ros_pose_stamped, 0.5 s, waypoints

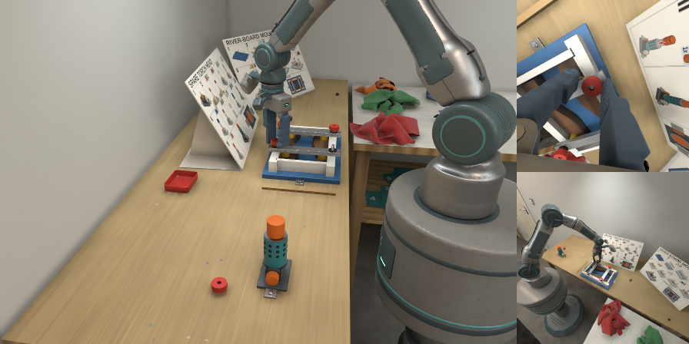R 466 -323 79, -1 0 -100, 71 -71 0, 38. Base. Camera 355 831 598, 12 -87 -48, -99 -13 0
pose: {position: {x: 0.4656, y: -0.3230, z: 0.0787}, orientation: {x: -0.923, y: -0.384, z: 0.004, w: 0.000}}
gripper: {position: 0.0383}
base: {forward: 0.0000, left: 0.0000, turn_left: 0.000}

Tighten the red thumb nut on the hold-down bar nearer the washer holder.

pose: {position: {x: 0.4692, y: -0.3049, z: 0.0787}, orientation: {x: -0.570, y: -0.822, z: 0.003, w: 0.005}}
